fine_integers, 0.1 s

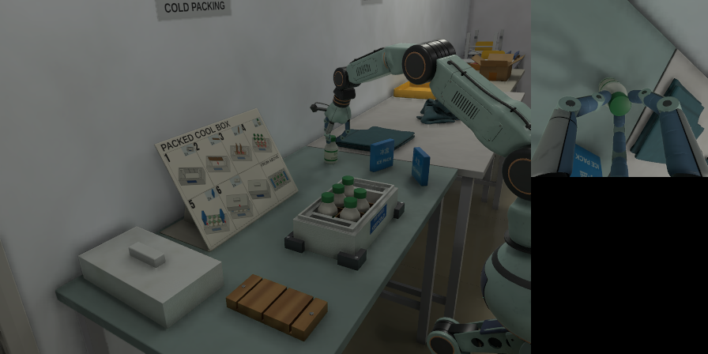R 634 -340 102, 33 -19 -93, -3 -98 19, 29, tips 0 -22 147, 20 11 146, -19 11 147. Base. Camera -36 1012 566, 55 -75 -38, -82 -57 -6
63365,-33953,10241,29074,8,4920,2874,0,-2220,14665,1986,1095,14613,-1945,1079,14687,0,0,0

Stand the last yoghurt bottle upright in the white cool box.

63363,-33953,10677,29066,8,4931,1313,0,-1297,14311,699,388,14102,-618,290,14015,-2,-3,0
